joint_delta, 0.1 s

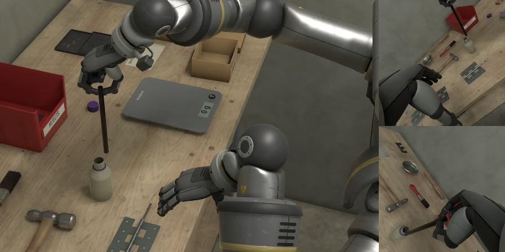R joints 114 8 -72 72 -119 85 -136, 712 70 268, 5 -3 -100, 96 28 4, 0, tips 15 30 91, 16 46 92, 5 38 53, -8 36 47, -19 35 43. L joints 66 60 -9 141 73 -115 53, 462 259 228, 0 0 -100, -100 0 0, 81, tips 13 10 103, 18 -89 104, 3 -90 105, -11 -90 102, -24 -88 86. Torso joints 208. Camera 281 934 1007, 21 -73 -65, -95 -30 3

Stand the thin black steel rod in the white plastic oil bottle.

R500477489469487484494500t502512493i502487491m500500500r500499501l500500500
